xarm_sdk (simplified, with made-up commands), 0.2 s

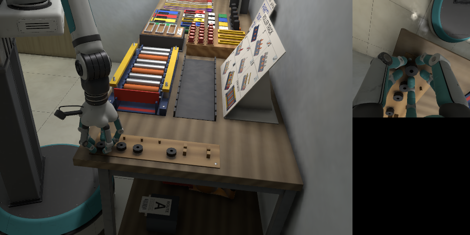R 243 -493 823, 0 0 -100, 78 62 0, 40, tips 0 -28 146, 27 -9 147, 17 23 146, -16 22 146, -27 -9 147. Base. Camera 221 -1242 1425, 26 78 -56, 96 -27 6
arm.set_servo_cartesian([242.6, -492.8, 822.8, -180.0, 0.0, 128.3])
arm.set_gripper_position(217)
arm.move_thumb(0.0, -28.2, 146.3)
arm.move_index(26.9, -8.7, 146.6)
arm.move_middle(16.5, 23.3, 146.3)
arm.move_ring(-16.2, 22.4, 146.3)
arm.move_little(-26.9, -8.7, 146.5)
base.move(0.0, 0.0, 0.0)

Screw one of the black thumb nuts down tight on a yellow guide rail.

arm.set_servo_cartesian([242.7, -492.0, 820.2, -179.9, 0.1, 128.3])
arm.set_gripper_position(218)
arm.move_thumb(0.0, -28.1, 146.3)
arm.move_index(27.2, -8.4, 146.2)
arm.move_middle(16.5, 23.5, 146.2)
arm.move_ring(-15.6, 22.3, 146.3)
arm.move_little(-27.1, -8.3, 146.1)
base.move(0.1, 0.2, 0.0)
